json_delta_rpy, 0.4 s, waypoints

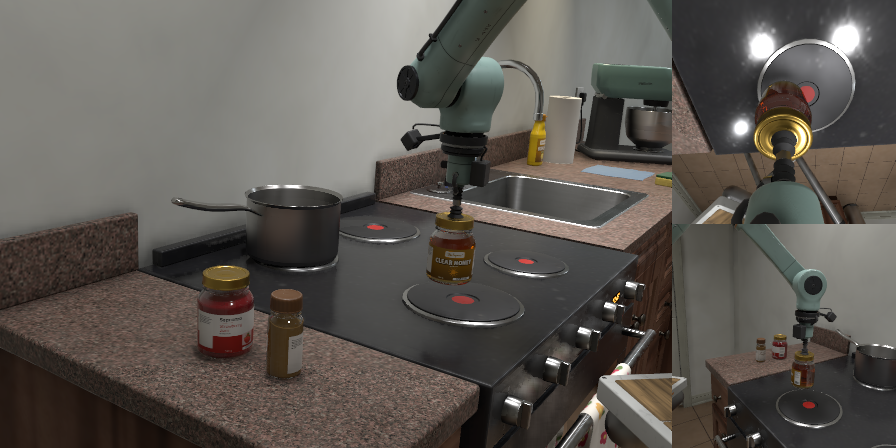R 420 -578 150, 0 0 -100, -59 -81 0, 0. Camera 799 440 411, -18 -95 -25, -98 17 5

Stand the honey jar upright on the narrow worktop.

{"arm": {"position": {"x": 91.0, "y": 121.5, "z": 11.5}, "rotation": {"roll": -0.1, "pitch": 0.0, "yaw": 0.0}}}
